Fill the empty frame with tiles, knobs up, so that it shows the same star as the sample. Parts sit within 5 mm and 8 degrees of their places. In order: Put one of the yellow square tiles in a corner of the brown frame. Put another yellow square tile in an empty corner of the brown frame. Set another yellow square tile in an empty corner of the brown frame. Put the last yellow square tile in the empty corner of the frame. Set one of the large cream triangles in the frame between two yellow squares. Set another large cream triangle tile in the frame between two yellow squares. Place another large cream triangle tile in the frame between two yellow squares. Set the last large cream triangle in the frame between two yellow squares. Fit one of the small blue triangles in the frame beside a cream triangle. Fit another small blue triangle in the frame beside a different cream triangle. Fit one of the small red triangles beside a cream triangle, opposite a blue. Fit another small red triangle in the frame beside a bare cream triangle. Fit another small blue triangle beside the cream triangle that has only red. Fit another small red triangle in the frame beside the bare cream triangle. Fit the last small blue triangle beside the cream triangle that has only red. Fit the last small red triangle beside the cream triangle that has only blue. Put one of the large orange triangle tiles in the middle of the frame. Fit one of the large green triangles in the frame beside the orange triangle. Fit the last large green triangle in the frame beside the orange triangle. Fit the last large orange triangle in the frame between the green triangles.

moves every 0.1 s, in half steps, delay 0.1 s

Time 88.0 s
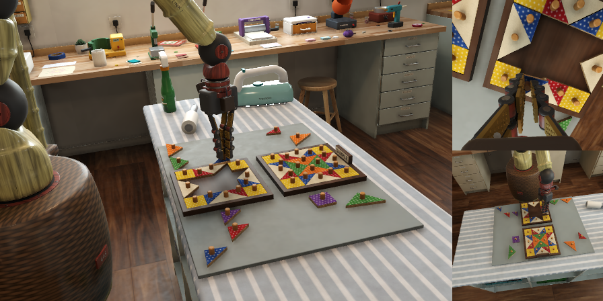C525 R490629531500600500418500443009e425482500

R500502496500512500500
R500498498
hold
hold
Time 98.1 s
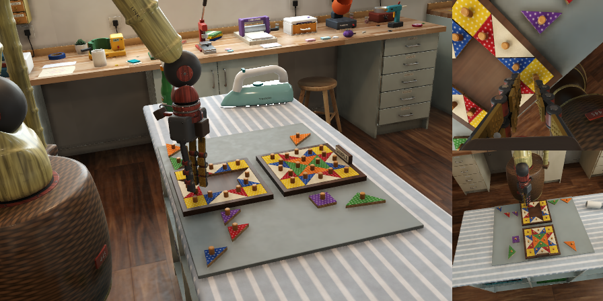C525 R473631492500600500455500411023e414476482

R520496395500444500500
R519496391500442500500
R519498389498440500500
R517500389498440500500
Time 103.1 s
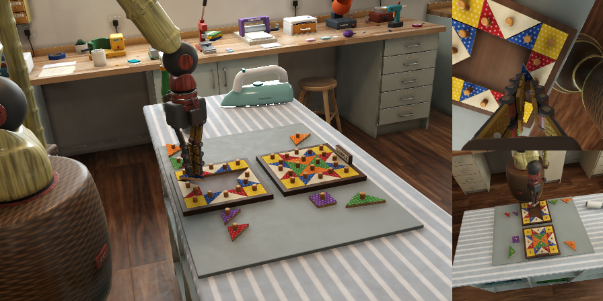C525 R470629513500600499419499442008e412476490

R494502519502514500500
hold
hold
hold
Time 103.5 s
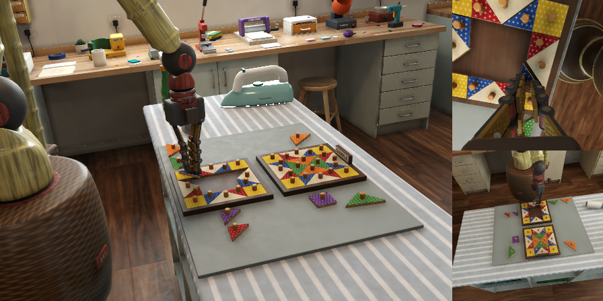C525 R469631519500600500412500452008e412476492

hold
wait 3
R498508496
R498518496
R498522496
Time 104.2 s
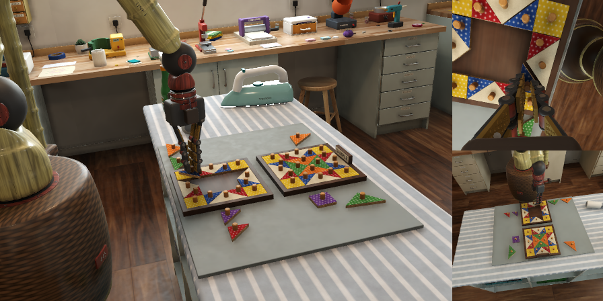C525 R469631518500600500412500452008e413477493

R498520498
R496514498
R494508499
R490502499
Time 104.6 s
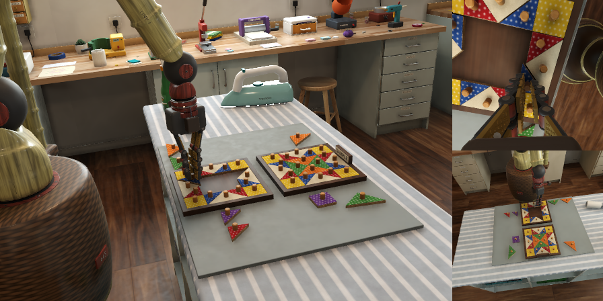C525 R469636518500600500412500452008e416479494

R488500497502500500515
hold
R496498498
hold
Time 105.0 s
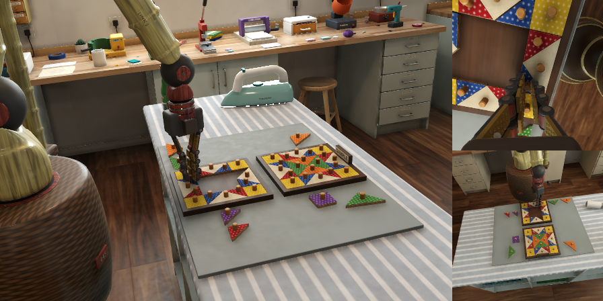C525 R467637518500600500412501452008e416479494

hold
hold
hold
hold
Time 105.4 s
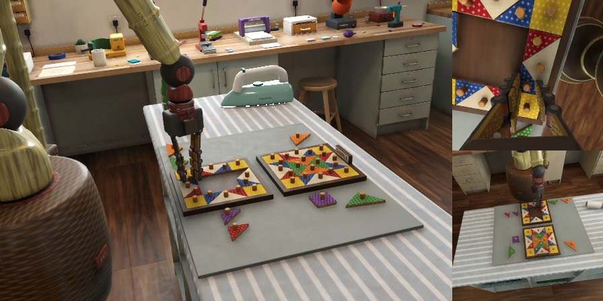C525 R467637518500600500412500452024e416479494

R498484498
R500472496
R503468488500496500500
R509472473500488500500
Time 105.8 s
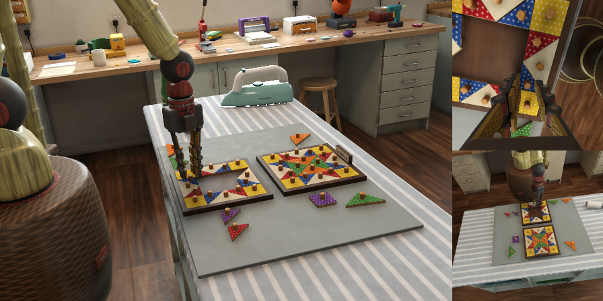C525 R467634518500600500412500452024e414478493

R522480451500478500500
R534488429498470500500
R542492410498462500500
R546496400500456500500
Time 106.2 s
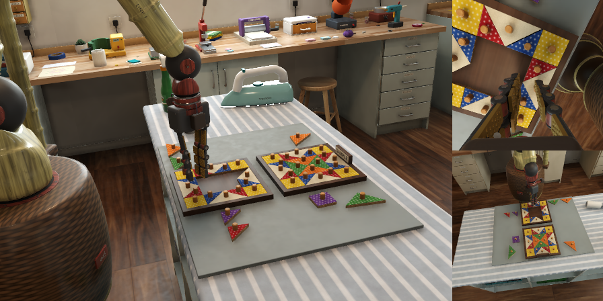C525 R474630506500600500423500436024e414476488

R550498395500454500500
R550498393498452500500
R550498393498452498500
R548498396498454498500
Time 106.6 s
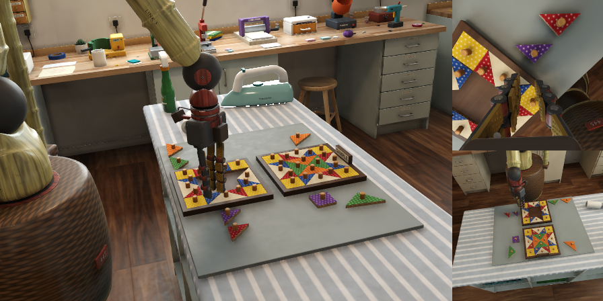C525 R485631483499600501450501414024e420478479

R543500406498458498500
R539504419498464498500
R527506440496474498500
R518506462496482500500
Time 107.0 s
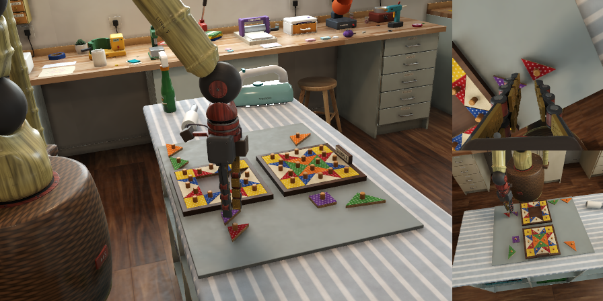C525 R494632464500600501477501403024e427481470

R508500481
hold
R498496498500500498500
hold
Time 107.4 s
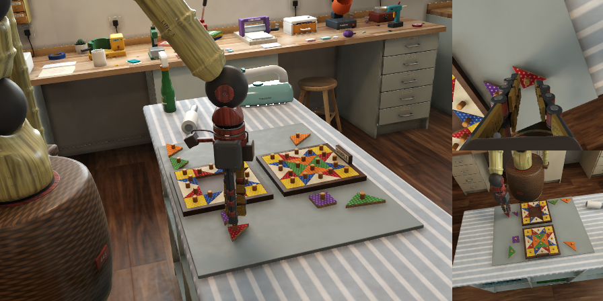C525 R496632460500600500482500402024e429482468

hold
R500508500
R498520500
R498524498
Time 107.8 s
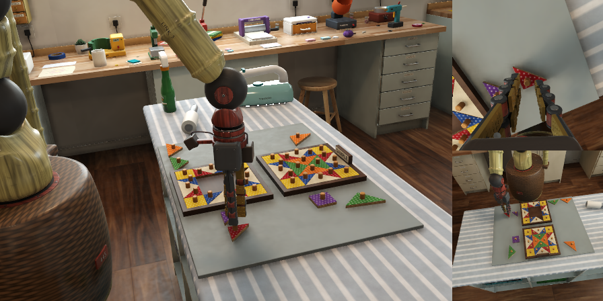C525 R496634460500600500482500402024e430483468

R498520498500500498476
R496512498
R496504498
hold
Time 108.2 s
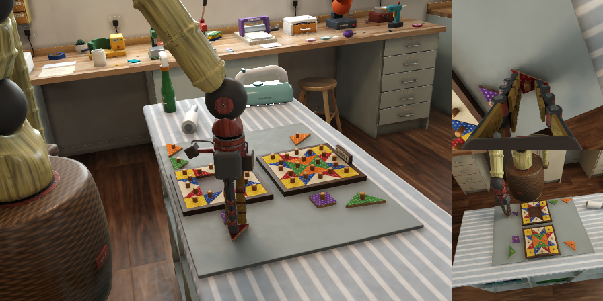C525 R496638460500600500482500402024e432485468

R498498498
hold
hold
hold
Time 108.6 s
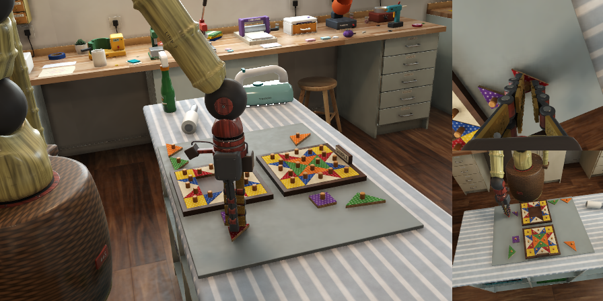C525 R496639460500600500482500402010e433485467

hold
R498478498
R498458500
R499452512
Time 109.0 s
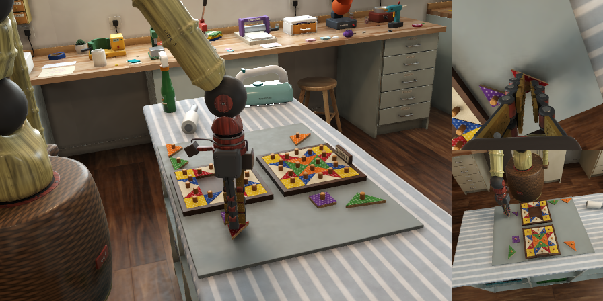C525 R496636460501600500482500402009e432485468

R497460529500498502500
R500472552
R503482576500496500500
R504490598
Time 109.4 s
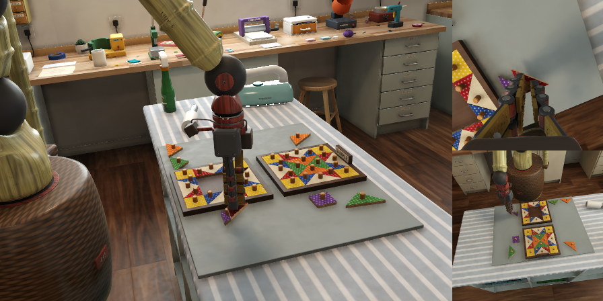C525 R497629469500600500483500401008e427481471

R502494613502496500500
R500498617502496500500
R502498615502496500500
R504498614504496500500
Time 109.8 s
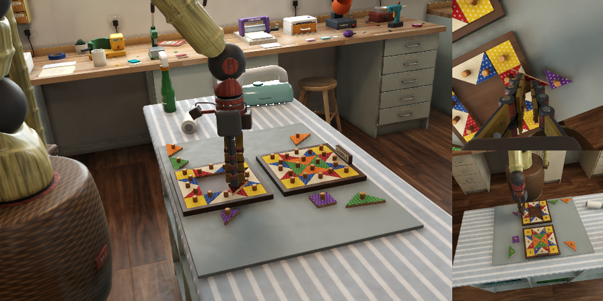C525 R497628494500600498487499401008e427481482

R504498614504496500500
R503502604504496500500
R501504589502496500500
R501506562
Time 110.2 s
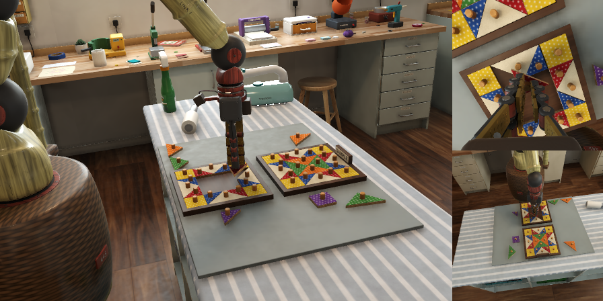C525 R498629518500600499490499401008e429483493

R501506540
R500502518
R498498502502498500500
hold
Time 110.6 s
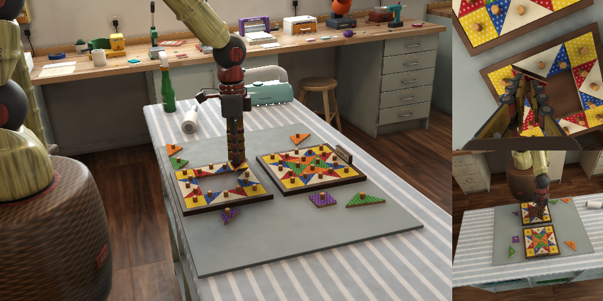C525 R499630526500600500491500400008e431485498

hold
R496508500500502500500
R496518500
R498524498500502500500
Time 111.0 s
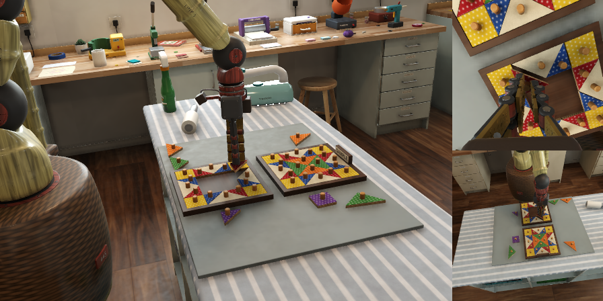C525 R498632526500600500490500400008e431485498

R500520498
R500514498
R500506500
R502502502
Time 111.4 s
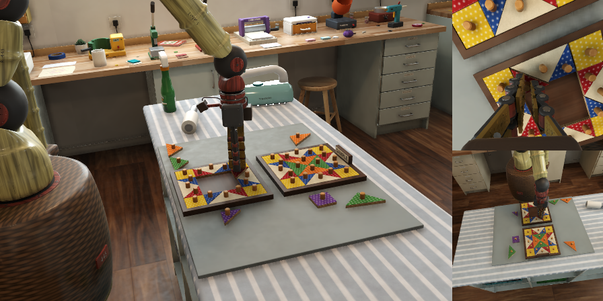C525 R499637526500600500490500401008e434488499

R504500502500500500514
hold
hold
hold
